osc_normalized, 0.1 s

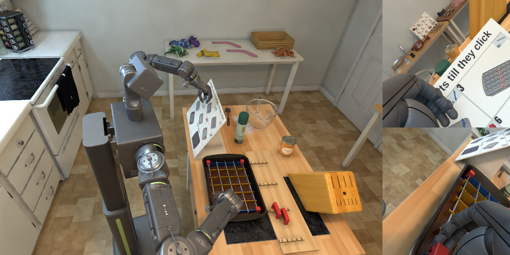R 313 -285 979, -1 -5 -100, 26 96 -6, 13, tips 12 27 104, 20 52 105, 6 53 105, -8 36 47, -19 35 43. L 442 227 1173, 5 -3 -100, -90 43 -6, 9, tips 13 -29 104, 20 -50 106, 5 -50 105, -8 -33 55, -18 -33 50. Base. Camera -1 -769 1894, 27 72 -64, 94 -33 3

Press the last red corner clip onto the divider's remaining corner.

[0.000, -0.001, -0.002, 0.016, -0.015, -0.014, 1.00, 0.010, 0.001, -0.003, 0.000, 0.000, 0.000, 0.000, 0.000, 0.000, 0.000, 0.000, 0.000, 0.000, 0.000, 0.000, 0.000, 0.000, 0.000, 0.000, 0.000, 0.000, 0.78, 0.000, 0.000, 0.000, 0.000, 0.000, 0.000, 0.000, 0.000, 0.000, 0.000, 0.000, 0.000, 0.000, 0.000, 0.000, 0.000, 0.000, 0.000]
